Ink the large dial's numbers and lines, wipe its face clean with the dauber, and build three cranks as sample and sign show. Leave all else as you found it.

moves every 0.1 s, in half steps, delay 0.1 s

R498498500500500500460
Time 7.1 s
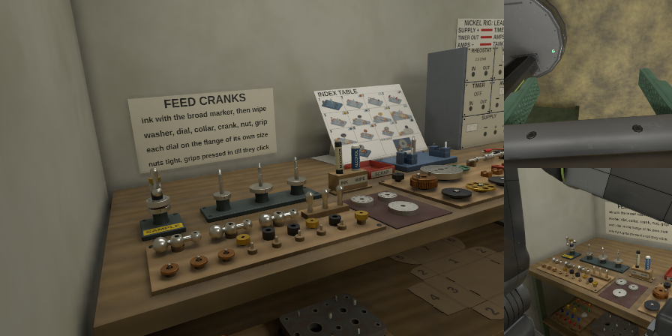C513 R692516346500600500594500535110e616415313

R482500511500500500460
R455502531500500500460
R432502549
R417502560500500500460
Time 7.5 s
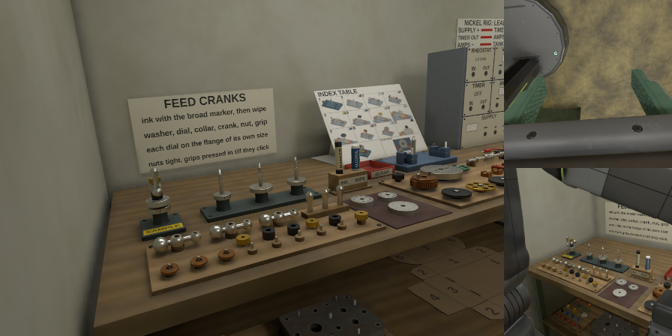C513 R686516350500600500594500535083e614415313

R410504565500500500460
R408504565
R408502565
R408502565
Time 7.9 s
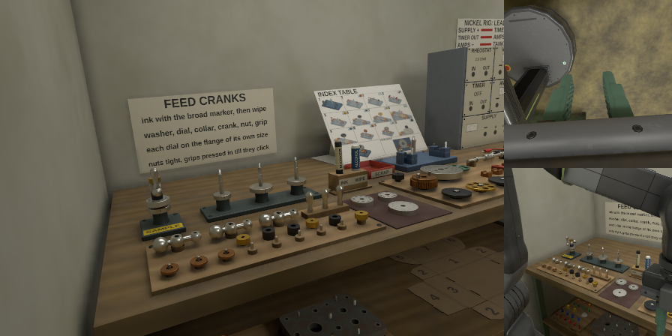C513 R667517364501600499594500535032e605413313

R408504565
R411504567502498502500
R411504567
R408504565
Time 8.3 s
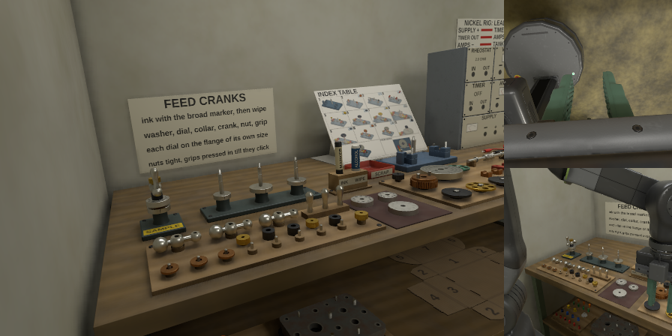C513 R648518379500600500594500535032e600413314

R408504565500500500500
R409502567
R409502567
R410504565
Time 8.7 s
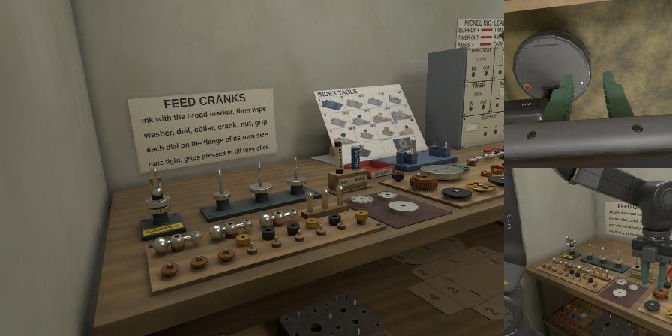C513 R628519393501600500594499535032e596414319

R411504567
R411504567
R411504567
R410504565500498502500
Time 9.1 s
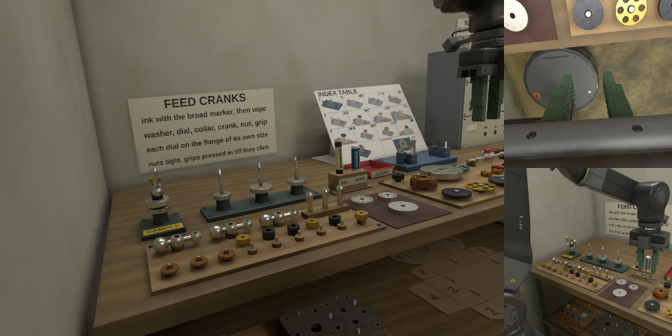C513 R608520408501600500594499535032e592416327

R410504565
R410502565
R410502565
R410504565
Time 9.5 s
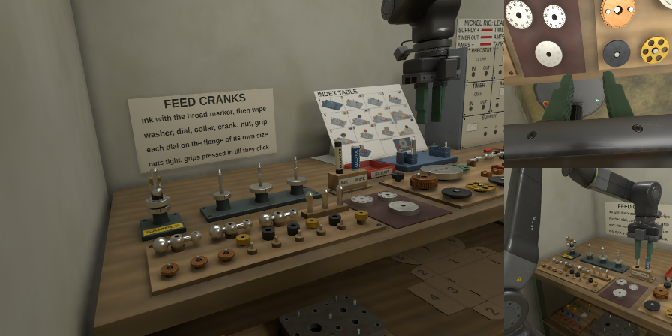C513 R589521422500600499593500536032e586420338

R412504563
R412504563
R412502563
R412502565
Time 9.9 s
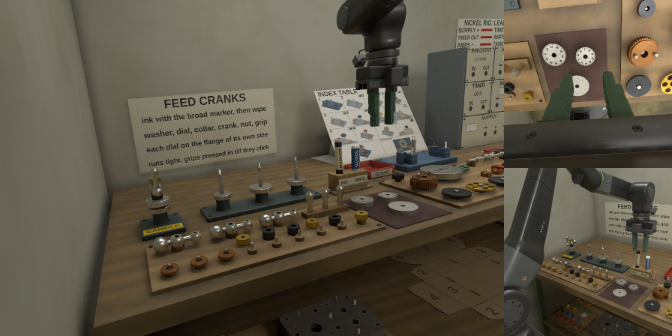C513 R569522437500600499593500536032e577427350

R421502557
R435504546502498500500
R460500528
R483498509
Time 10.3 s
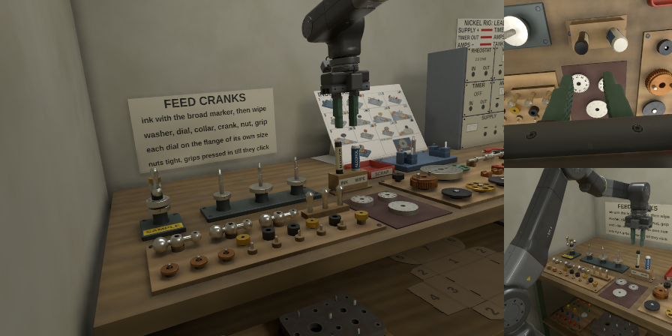C513 R553523448501600500593499537032e568435360

hold
R502498498
hold
hold
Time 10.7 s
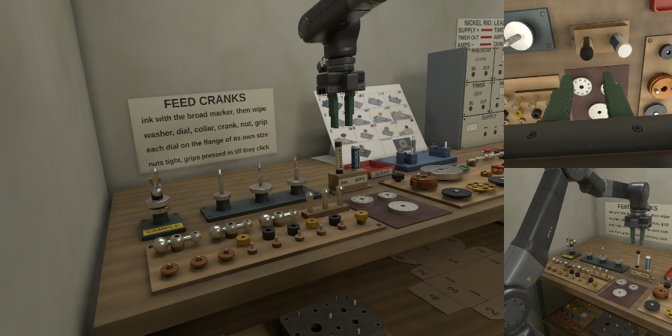C513 R552522449501600500593499537032e567436361

hold
R503498495
hold
hold
hold
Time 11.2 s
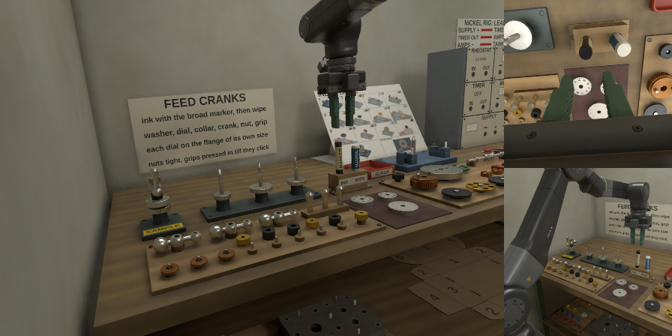C513 R553522449501600500593500537032e567436361

R492532514
R486566525
R489572520
R499556504500500502500
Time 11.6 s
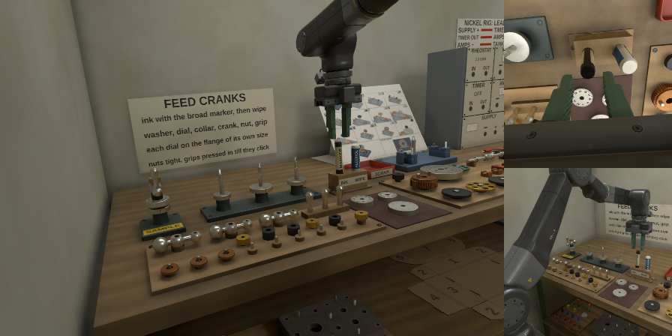C513 R551532452501600500593500537032e566440365

R501548496
R502550498
R500548500
R500540498
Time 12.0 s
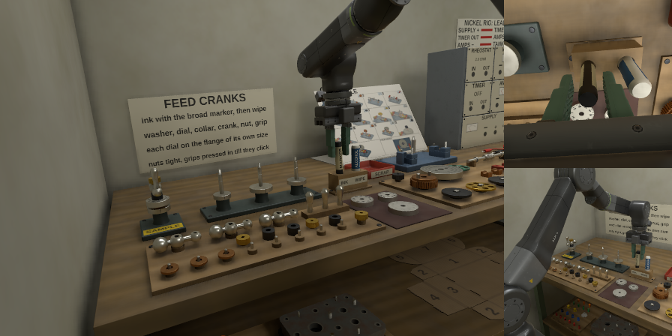C513 R551543453500600500593500537032e564444369

R499524496
R500508498
hold
R502498498500500500477
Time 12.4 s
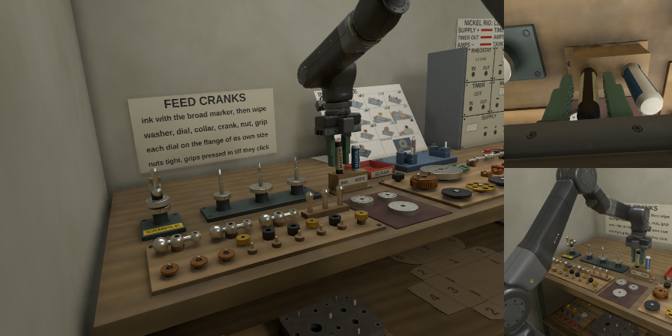C513 R551548453500600500593500537032e564446371

hold
hold
hold
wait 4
R500452498
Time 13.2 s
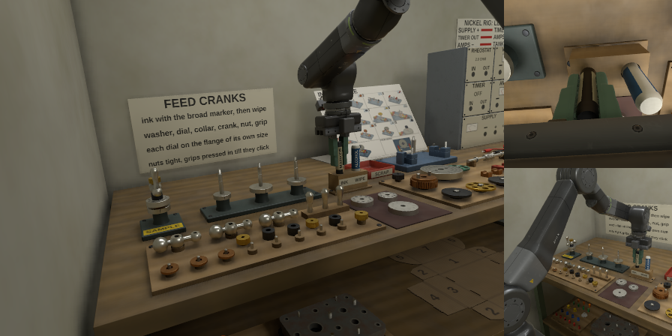C513 R551548452500600500593500537017e564446371

R503412493
R517422469
R530462442502500500500
R537488424
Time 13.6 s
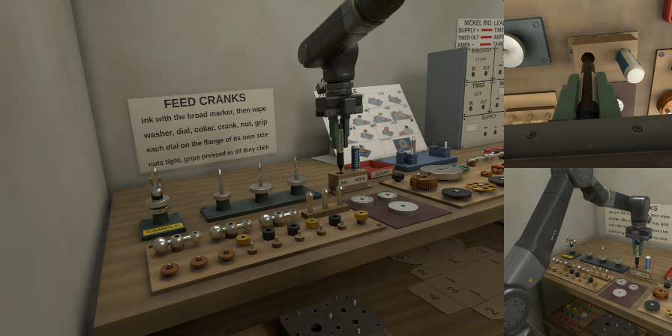C513 R552535450500600500593500537017e566440365

R542500415
R543506413500500502500
R543506415502500502500
R543506415
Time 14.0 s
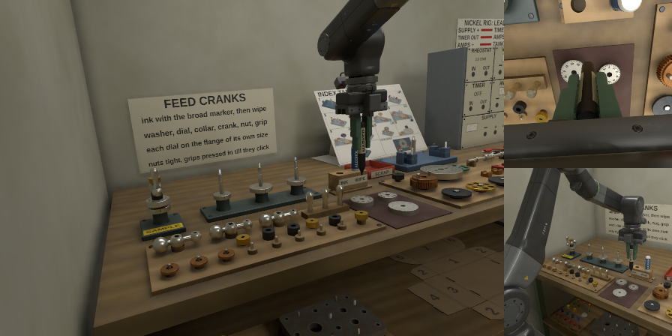C513 R561535433499600502593500537017e572429352

R542506417
R534504431500500500500
R525502449
R513502471
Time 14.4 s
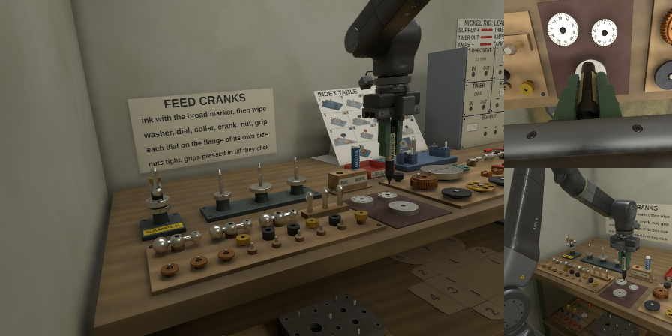C513 R570536416499600503593500537017e577422340

hold
hold
hold
R498526500
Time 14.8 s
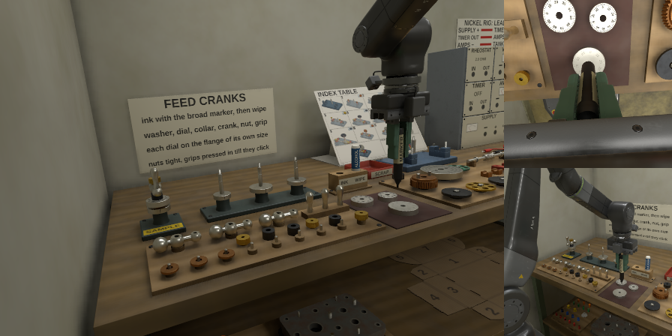C513 R571536412499600503593500537017e578420338

R496550503
R499548504
R500526502
R502510498
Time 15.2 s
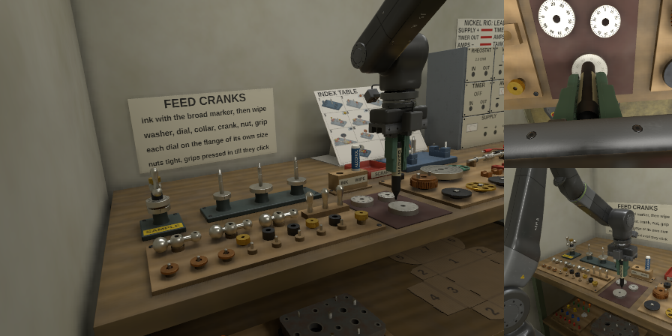C513 R571544413499600502593500537017e576423344

hold
hold
R492502491
R485502484
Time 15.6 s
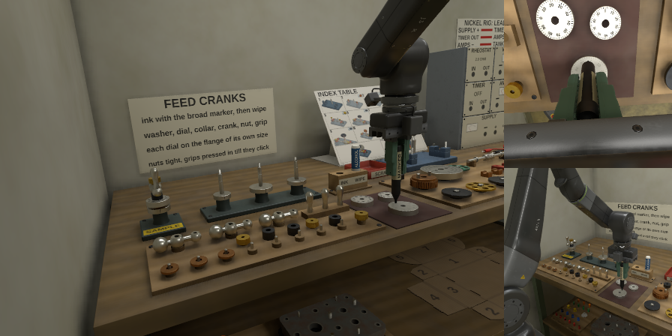C513 R571546413499600503593500537017e576424344

R484502477
R487502476
R495502474
R501502473
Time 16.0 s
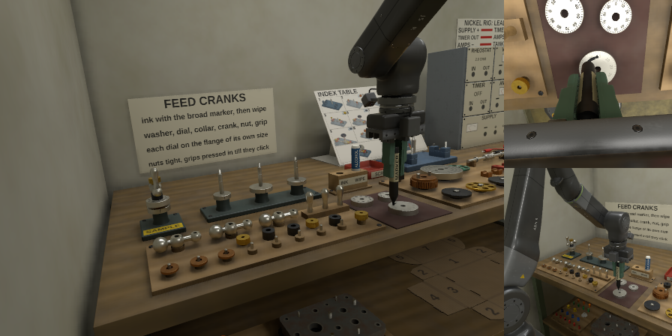C513 R568546410499600503593500537017e575422342

R508502474
R514502475
R519502480500500500500
R522502488
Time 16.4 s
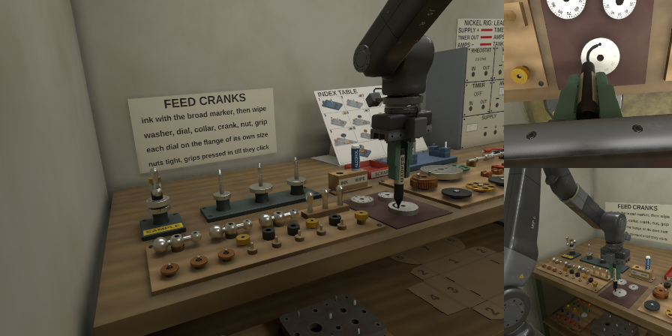C513 R569546405499600503593500537017e576421339

R526502495
R527502501
R523502506
R521502513
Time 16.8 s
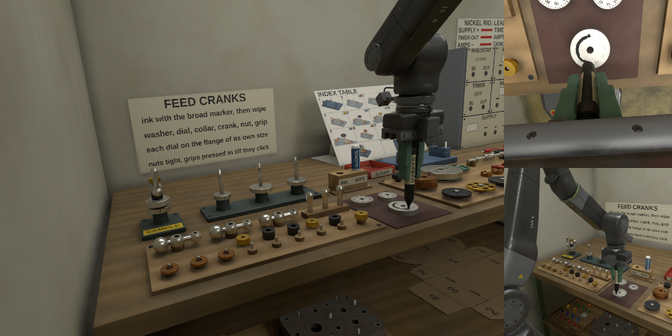C513 R574546404498600503593501537017e578420338

R516502520
R510502523
R504502522
R496502523
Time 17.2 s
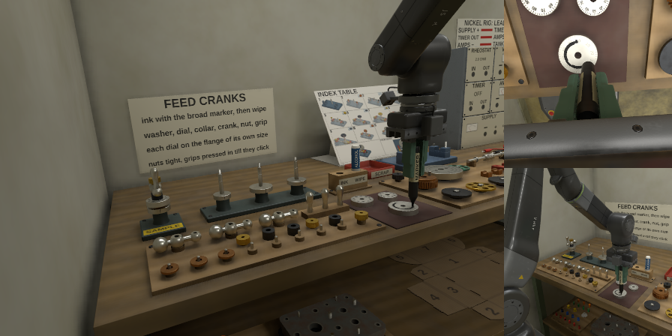C513 R577546408498600503593500537017e579421341

R489502520
R485502517
R480502512
R477502506
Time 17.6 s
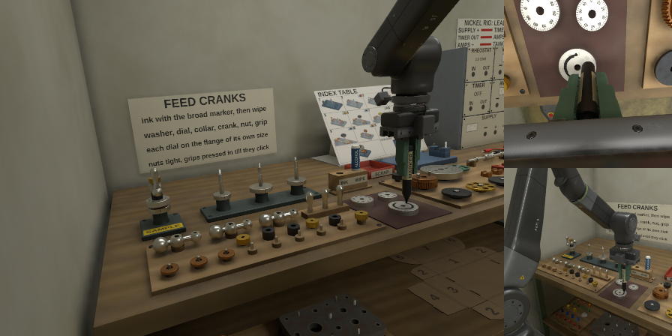C513 R575546412499600503593500537017e578423344

R476502500
R477502494
R477502488
R480502481
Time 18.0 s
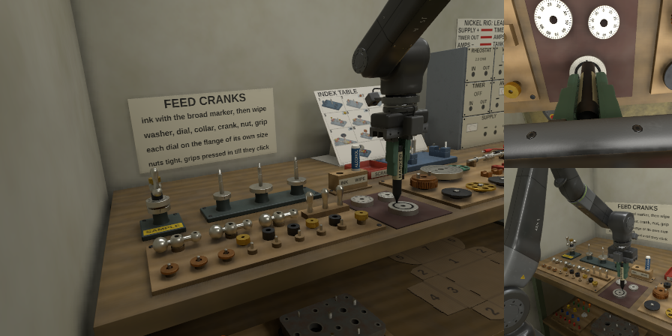C513 R571546413499600503593499537017e576423344

R486502476
R491502473
R499502472
R505502473
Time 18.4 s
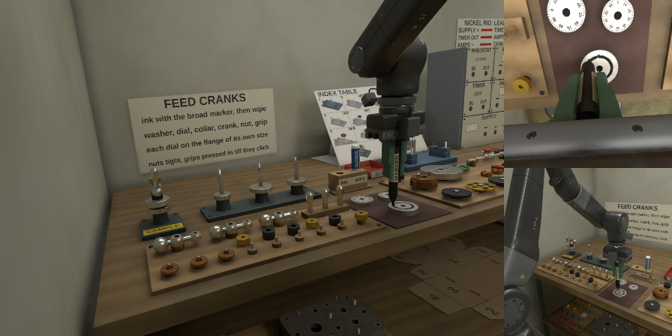C513 R568546409499600504593500537017e575422341

R513502473
R518502478
R524502486
R527502491
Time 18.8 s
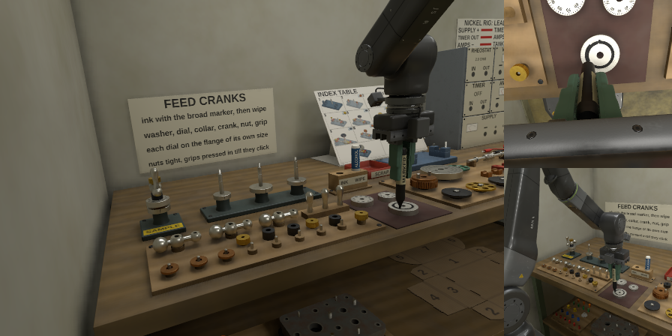C513 R570546404498600504593500537017e576421338

R528502499
R525502506
R523502512
R519502517
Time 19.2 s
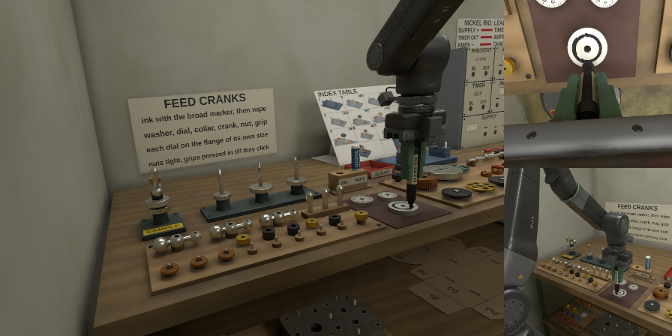C513 R575546404498600503593501537017e579420338

R512502522
R507502525
R498502525
R492502524
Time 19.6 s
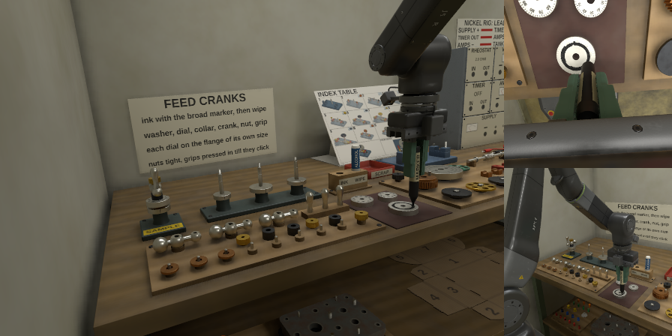C513 R578546409499600503593500537017e579422341

R484502521
R479502516
R475502509
R474502501
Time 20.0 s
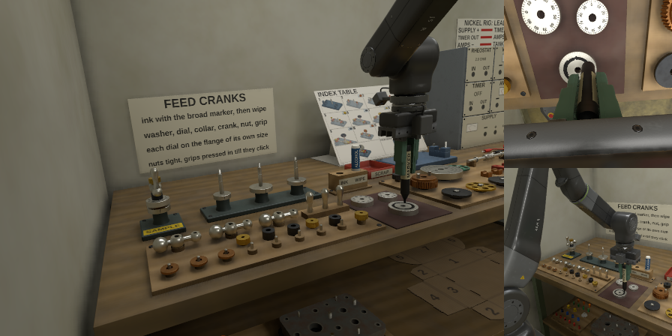C513 R575546413499600503593500537017e578423344

R475502494
R476502490
hold
R495502495
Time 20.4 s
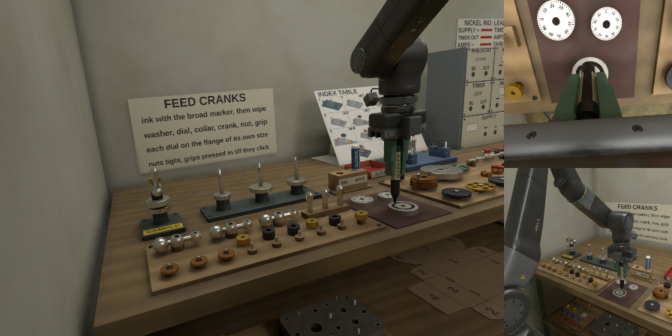C513 R570546413499600503593499537017e575423344

hold
hold
R492504487
R486504478
R489504472
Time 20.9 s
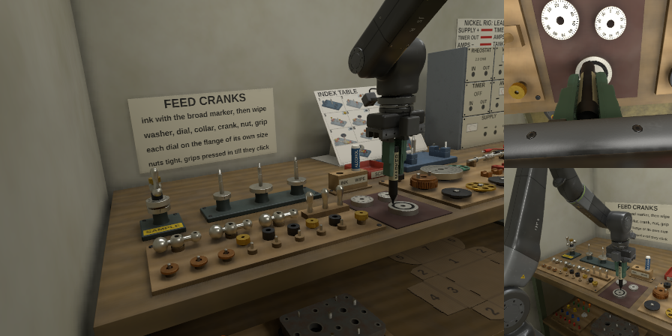C513 R569546412499600504593500537017e575423343

R496504468
R504504467
R511504470
R518504476
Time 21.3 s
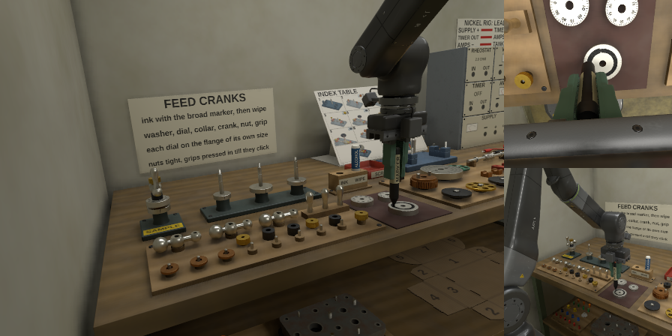C513 R567546406499600504593500537017e575421339

R525504481
R528504487
R530504495
R529504503
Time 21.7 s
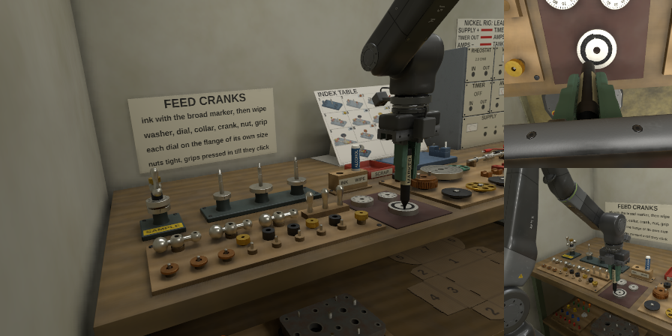C513 R572546403498600504593500537017e577420337

R526504511
R524504518
R516504523
R509504527
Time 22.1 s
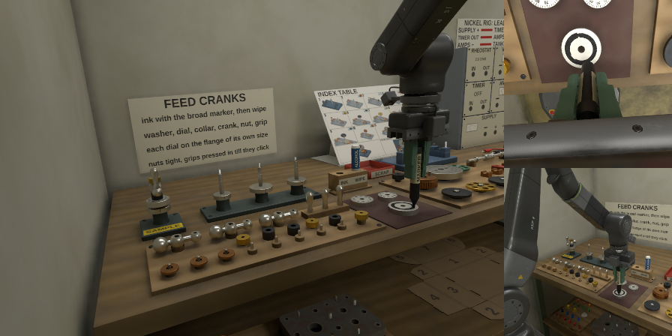C513 R577546405498600503593501537017e579421339

R501504526
R492504526
R486504525
R481504520
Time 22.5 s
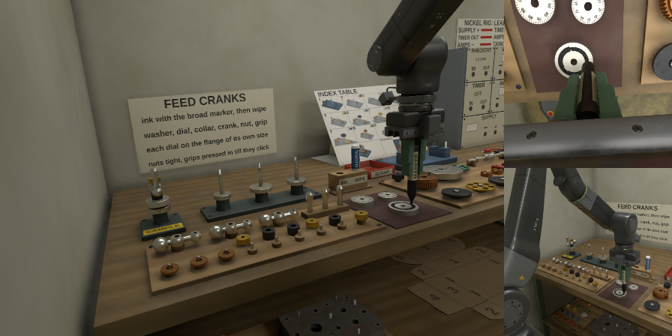C513 R577546411499600503593500537017e579422343

R476504513
R472504505
R471504497
R472504489
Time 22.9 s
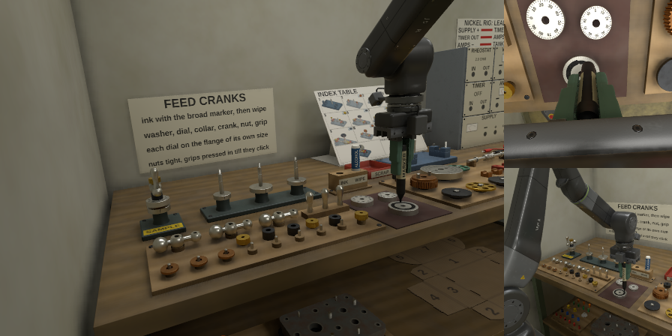C513 R573546414499600503593499537017e577424345

R472504483
R478504478
R485504472
R494504469
